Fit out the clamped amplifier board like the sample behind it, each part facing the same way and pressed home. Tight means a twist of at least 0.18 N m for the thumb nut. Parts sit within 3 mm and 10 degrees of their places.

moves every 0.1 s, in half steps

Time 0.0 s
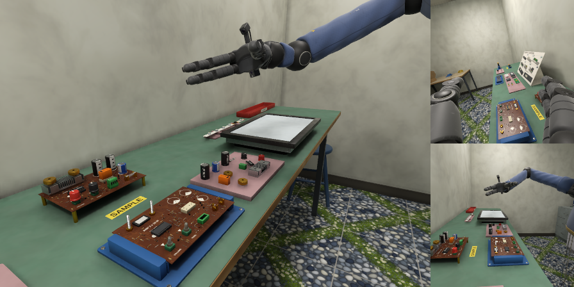C518 R505496393441506420424530558152t500408677i515590678m485590678e660446469

R501498497
B500500506
B500500519
B500500532
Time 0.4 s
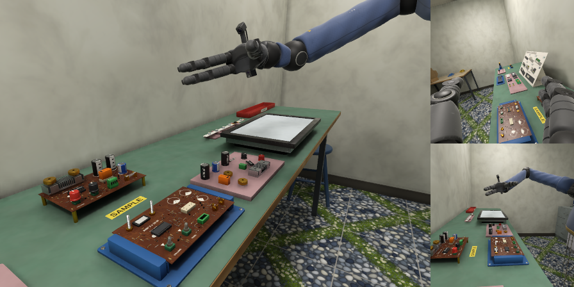C518 R502496389444506418422530555152t500408677i515590678m485590678e656446470

B500500533
B500500521
hold
hold
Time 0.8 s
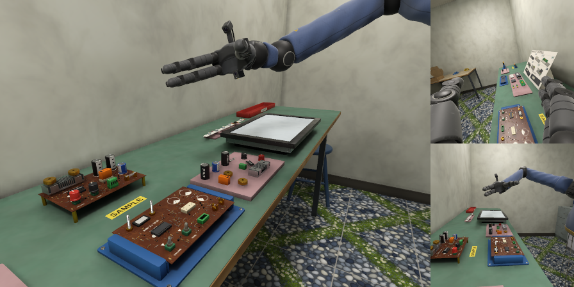C518 R497496382448506415419530551152t500408677i515590678m485590678e644446471

hold
hold
R513496502504502484500t500501500i500499500m500499500e533500504
R531492509510506466500t500510500i500490500m500490500e564482499
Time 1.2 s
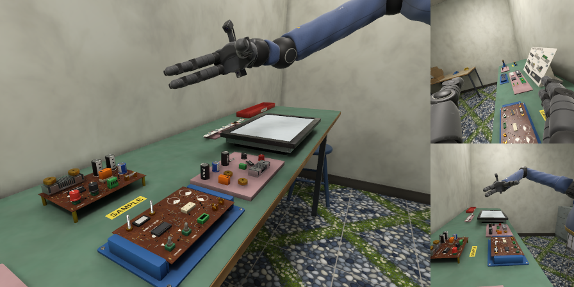C518 R498496383448511415422535552152t500409677i515589678m485589678e646446471

R550490517516512453500t500512500i500488500m500488500e588472496
R558500519520516444500t500511499i500489499m500489499e587476494
R560506522521522438500t500508499i500490499m500490499e578482493
R560510522522528436500t500507500i500489500m500489500e559470486
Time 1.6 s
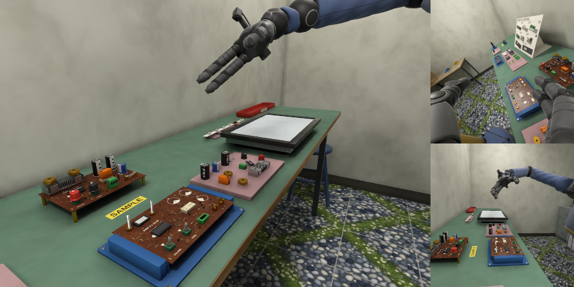C518 R510498388448542426449554566127t500423676i515574678m485574678e664441470

R564512522525534436500t500506500i500488500m500488500e541436468
R566512521527540437500t500506500i500488500m500488500
R568514520530544438500t500507500i500488500m500488500
R570518523532552441500t500508500i500488500m500488500
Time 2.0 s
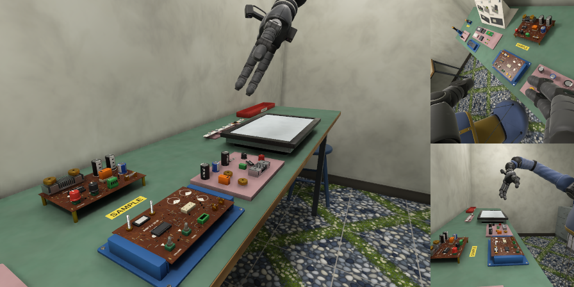C518 R524502393455574450496554584105t500431677i515559678m485559678e671425462

R570522523535558446500t500508500i500488500m500488500e489384427
R572524522537562452500t500509500i500488500m500488500e477382418
R571526521537562457500t500509500i500488500m500488500e461386416
R566528521538562466500t500510500i500488500m500488500
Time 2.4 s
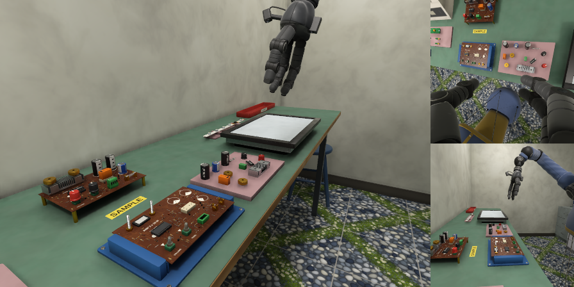C518 R540508399469594487548527583080t500442677i515545678m485545678e668403447

R555528518536554474500t500510500i500488500m500488500e441436444
R539526511529540482500t500510500i500489500m500489500e441470472
R525522506519526489500t500512500i500495500m500495500
R513512502t500512500i500496500m500496500
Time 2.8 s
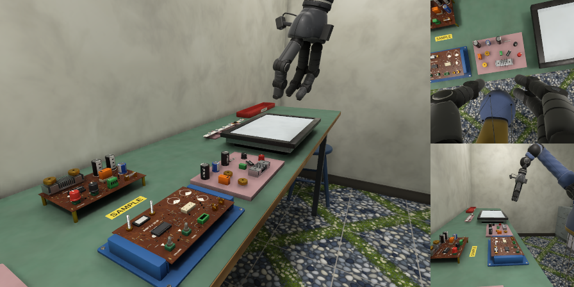C518 R548514403479597510570508571056t500455677i515534678m485534678e659395440

Rt500512500
R500498496502500499500t500505499i500494499m500494499
Rt500502500i500499500m500499500
R496504498500506500500t500505500i500496500m500496500
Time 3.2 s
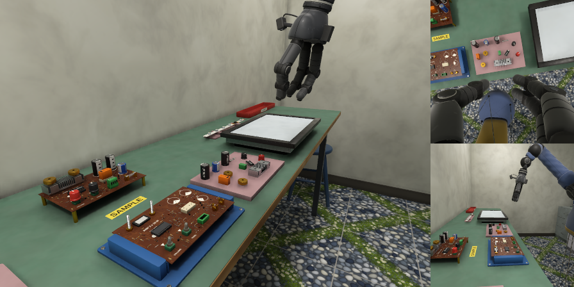C518 R548514403480597511571507570045t500463676i515531678m485531678e657394439

R491516501495520499500t500504500
R485534507490538499500t500505500
R478556513486556497500t500504499i500497499m500497499e448530526
R474572518484570496500t500511497i500492498m500492498e437538531
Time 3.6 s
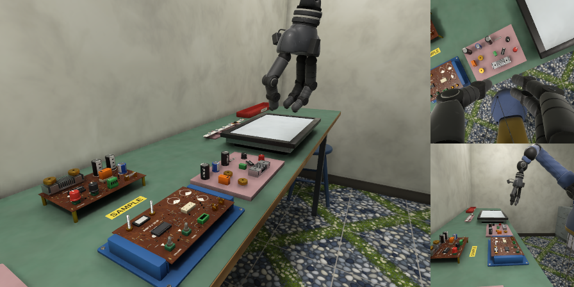C518 R544523405485599509589510544036t500469676i515527677m485527677e650397442

R470584520484578496500t500501500i500499500m500499500e430550535
R471590522485582495500t500507498i500495499m500495499e428558536
R471590522487584494500t500497501i500504501m500504501e427564537
R472588519489582493500t500498501e430566535
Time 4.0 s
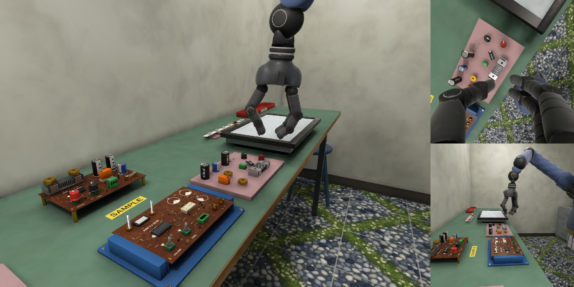C518 R538542410495600503599506485029t500473675i515525677m485525677e634408448

R474582518491574493500t500496502e439564530
R479570515494562494500e452556524
R485550509497544495500
R492532502498528497500
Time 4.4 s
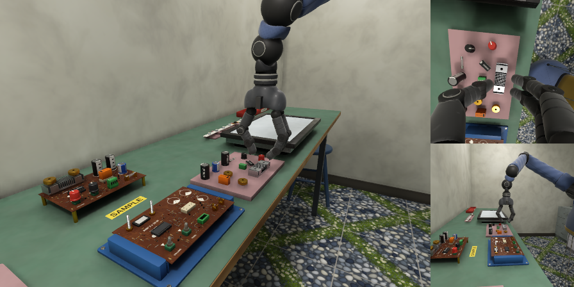C518 R534556413501600500585499448035t500470677i515528678m485528678e623419453

R496514500
hold
hold
hold
R501498497
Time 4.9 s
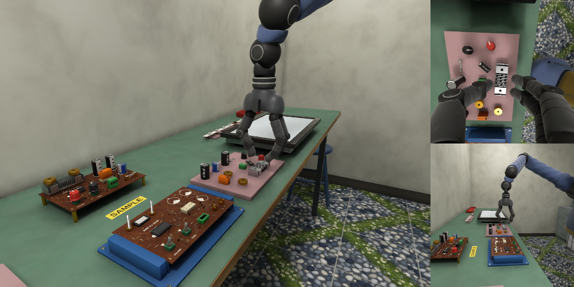C518 R534557413501600500583499445035t500470677i515528678m485528678e621421453

hold
R501496495
hold
hold
hold
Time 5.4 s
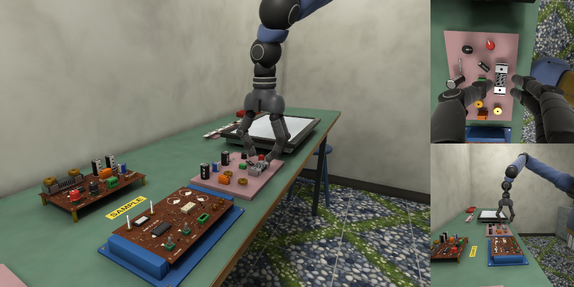C518 R534557413501600500584499445035t500470677i515528678m485528678e621421453

R498512501501502502500
R499524505
R500532504
R500528500
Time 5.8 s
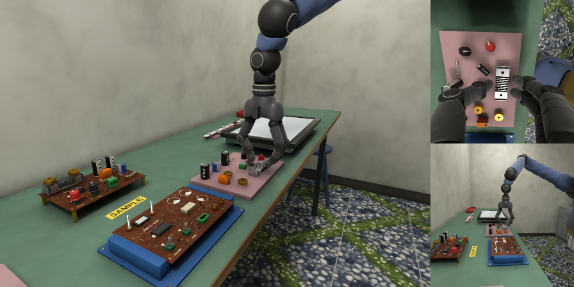C518 R534563414500600500583500444035t500470677i515528678m485528678e620424455

R500522496
R500514496
R501506497
hold
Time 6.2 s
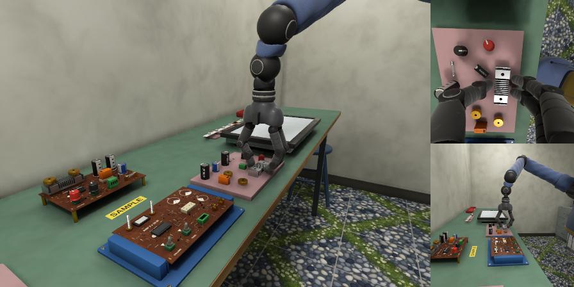C518 R534566414500600500583500444035t500470677i515528678m485528678e619426456

hold
Rt500505500i500496501m500496501
hold
Rt500505500i500495500m500495500
Rt500505500i500494500m500494500
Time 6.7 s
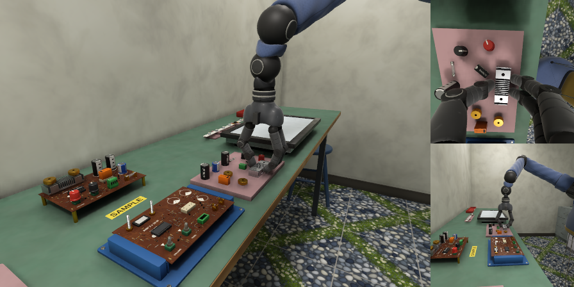C518 R534566414500600500583500444028t500474677i515525679m485524679e619426456

Rt500505499i500495499m500496499
Rt500516494i500488496m500488496
Rt500526488i500480492m500480492
Rt500529486i500478491m500478491
R499492498t500529487i500477491m500477491e500494496
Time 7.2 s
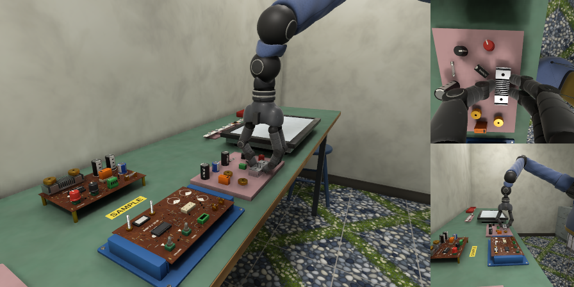C518 R534566414500600500583500444023t500477676i515523678m485523678e619426456

R500482496
R500470496
R501464497
R500470500
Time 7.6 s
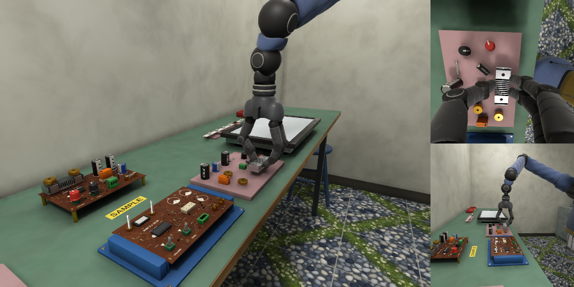C518 R534561414500600500583500444023t500477676i515523678m485523678e621423454

R499484498
hold
R501498497
hold
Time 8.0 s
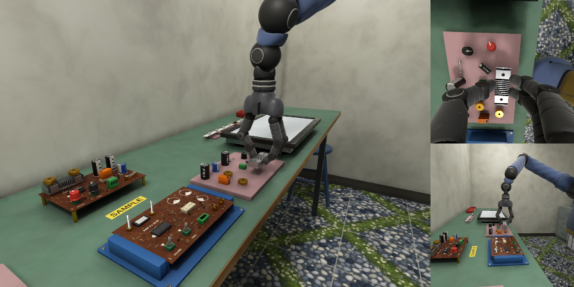C518 R534559414500600500583500444023t500477676i515523678m485523678e621422454

R489490486
R468482466
R442476439e436486466
R423476418501498497500e411486453
